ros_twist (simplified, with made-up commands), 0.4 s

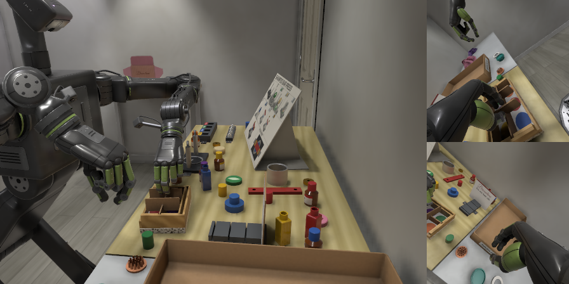R 380 -268 1023, -1 0 -100, 97 25 0, 12, tips 15 33 125, 23 60 125, 6 60 126, -10 40 66, -21 39 60. L 356 7 895, 3 -11 -99, -22 97 -12, 10, tips 15 -34 124, 24 -60 125, 6 -60 125, -10 -41 60, -22 -40 55. Base. Camera 711 -730 1306, -26 91 -33, 96 27 -3

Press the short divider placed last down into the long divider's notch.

right_twist: {linear: {x: 0.000, y: 0.000, z: 0.000}, angular: {x: 0.00, y: 0.00, z: 0.00}}
right_gripper: {position: 0.012}
right_thumb: {thumb_x: 0.000, thumb_y: 0.000, thumb_z: 0.000}
right_index: {index_x: 0.000, index_y: 0.000, index_z: 0.000}
right_middle: {middle_x: 0.000, middle_y: 0.000, middle_z: 0.000}
right_ring: {ring_x: 0.000, ring_y: 0.000, ring_z: 0.000}
right_little: {little_x: 0.000, little_y: 0.000, little_z: 0.000}
left_twist: {linear: {x: 0.000, y: 0.005, z: 0.055}, angular: {x: -0.22, y: -0.08, z: 0.04}}
left_gripper: {position: 0.011}
left_thumb: {thumb_x: 0.000, thumb_y: 0.000, thumb_z: 0.000}
left_index: {index_x: 0.000, index_y: 0.000, index_z: 0.000}
left_middle: {middle_x: 0.000, middle_y: 0.000, middle_z: 0.000}
left_ring: {ring_x: 0.000, ring_y: 0.002, ring_z: 0.008}
left_little: {little_x: 0.002, little_y: 0.004, little_z: 0.007}
cmd_vel: {linear: {x: 0.000, y: 0.000}, angular: {z: 0.000}}
